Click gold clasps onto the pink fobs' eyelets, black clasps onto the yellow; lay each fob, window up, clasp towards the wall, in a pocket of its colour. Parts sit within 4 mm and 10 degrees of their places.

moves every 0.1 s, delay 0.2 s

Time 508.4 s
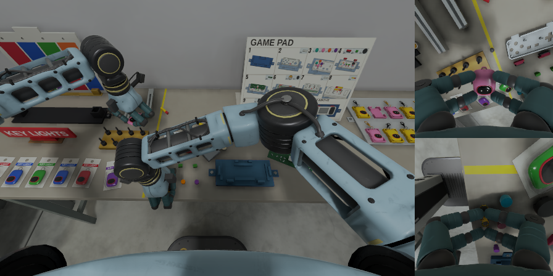C557 R471638291517599499502501600000t518493609i519508609m481507609r481493609e535562299 L444611339500600500590500457022t518520607i519481607m481482606r481518607e392555283 E500556

Rt500503498m500496497
hold
hold
R501498499
R502492500
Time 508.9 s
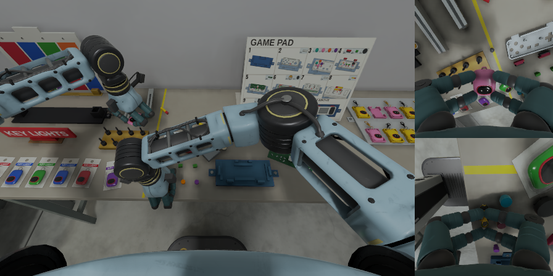C557 R471638291517599499502500600000t518493609i519508609m481506609r481494609e535562299 L444611339500600500590500457022t518520608i519481607m481482606r481518607e392555283 E500556

R502479500501499500500
R505465501501498501500
R513453506501493506500e525475511
R524449513502487512500e548470515 L502499498
R536455521505480518500e572473515 L505499496499500498500
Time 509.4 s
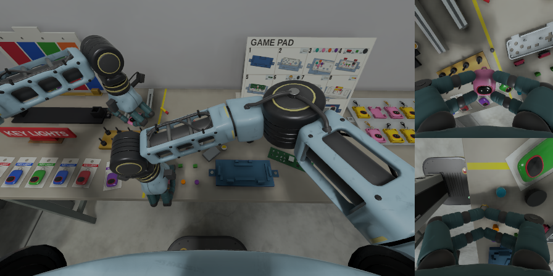C557 R472630291516599500500500600000t518494609i519508609m481506609r481494609e537560299 L444611339500600500590500457022t518520608i519481607m481482606r481518607e392555283 E500556

R545465527508474522500 L511499492498500495500
R551479530510471524500 L524499481495500488500
R552489530513470525500 L537500470492500482500e496505495
R553496530516470524500 L549500460488500476500e495509493
R553499530518471523500 L556500455486500472500e495511493
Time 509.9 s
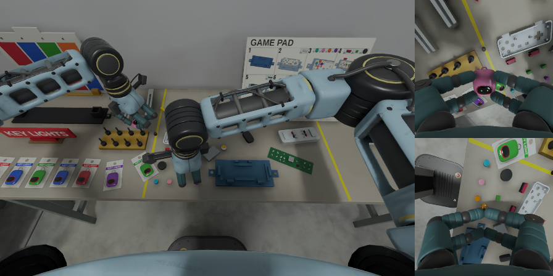C557 R487615302485598510470486594000t518494609i519508609m481506609r481494609e567550304 L449611335508600496590491457022t518520608i519481607m481482606r481518607e391556282 E500556

R552500530521472522500 L560500452485500469500
R551501530522474522500 L561500452485500468500
R546501528522478519500 L557501455486499470500
R538501525520482516500 L552501460488499474500
R519501520515489511500 L545502471491499481500
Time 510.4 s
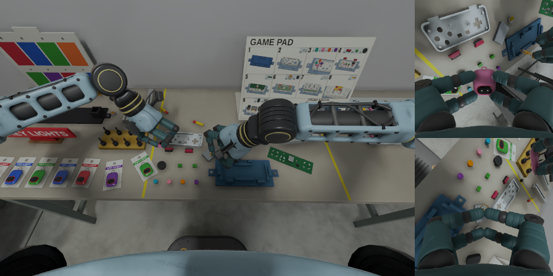C557 R508614315446582521446448566000t518494609i519508609m481506609r481494609e607555285 L474611316547586478577448463022t518520608i519481607m481482606r481518607e389561279 E500556

R499501515510494506500e501502498 L540503482494500488500
R481502511e488503516 L537503491
R472502508502499501500e482501524 L535502495
R473500502e483503521 L528500496
R479498497 L519499497
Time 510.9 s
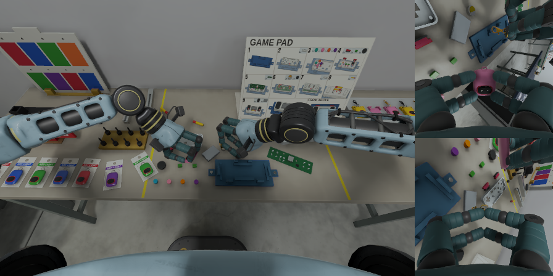C557 R511615323433570526446431548000t518494609i519508609m481506609r481494609e615557275 L493612306564571470564430470022t518520608i519481607m481482606r481518607e392568281 E500556

R487497494 L510499498
R493498494 Lt500491495m500512493
hold
R499499497
hold
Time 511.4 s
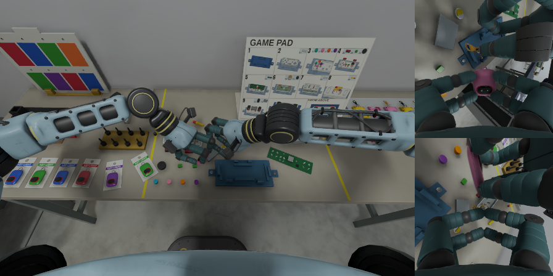C557 R504614322433570526446431548000t518494609i519508609m481506609r481494609e610558281 L499612305564571470564429470022t518520608i519481607m481482606r481518606e397569285 E500556

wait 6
R499499499
hold
hold
hold
R500499499501501499500
R501499498503503498500
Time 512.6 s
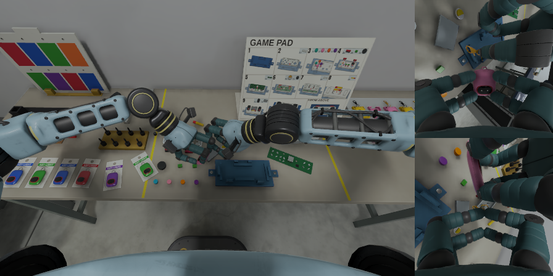C557 R503614322433570526446431548000t518494609i519508609m481506609r481494609e610558281 L499612306564571470564429470022t518520608i519481607m481482606r481518606e397570285 E500556

R501498496506506497500
R502497495507508497500
R500496493506507498500
R498497492504504499500
R497498493502502499500
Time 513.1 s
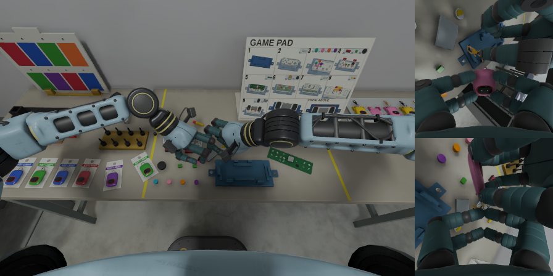C557 R504614321437570534447430548000t518494609i519508609m481506609r481494609e610560281 L499612306564571470564429470022t518520608i519481607m481482606r481518606e397570285 E500556

R497499493
hold
R498499496
hold
hold
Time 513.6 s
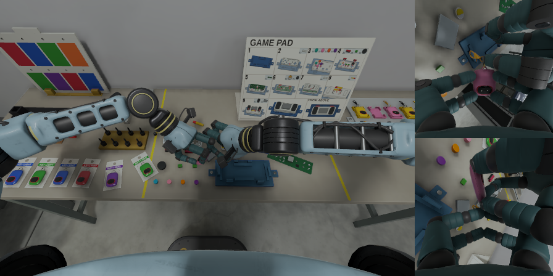C557 R503613319439570538448429547000t518494609i519508609m481506609r481494609e610561281 L499612305564571470564429470022t518520608i519481607m481482606r481518606e397570285 E500556

hold
R498499497501500500500
R498498497502499499500t500503497i500494496m500495496r500506496
R498498497504499498500t500505496i500492494m500492494r500508494
R498497496505499498500
R497497494505499498500i500492494r500508494
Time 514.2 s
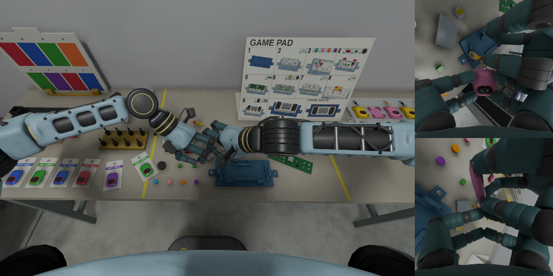C557 R503613319440570539448429547000t518494609i519508609m481506609r481494609e610561281 L499612305564571470564429470022t518520608i519481607m481482606r481518606e397569285 E500556

R496497492504499499500
R496498492
R496499492
hold
hold
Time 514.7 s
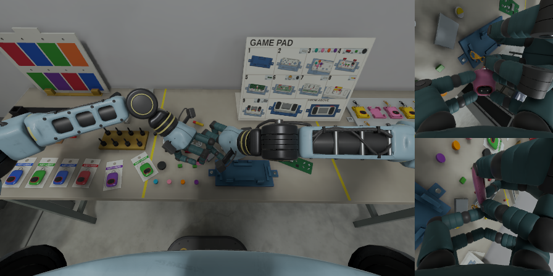C557 R503612319441569543445427542000t519493609i519508609m481506608r481495609e609562281 L499612305564571470564429470022t518520608i519481607m481482606r481518606e397569284 E500556

hold
hold
R497499493
R496499493
R496498492
